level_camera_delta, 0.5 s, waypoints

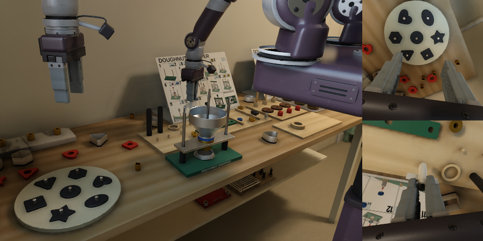R 55 344 1076, -1 100 1, -52 0 -85, 14. L -237 184 585, -1 100 0, -7 0 -100, 61. Base. Camera 480, 1 38 92, 100 -3 0

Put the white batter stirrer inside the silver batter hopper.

R513421412499508499495 L500500499 B500500500
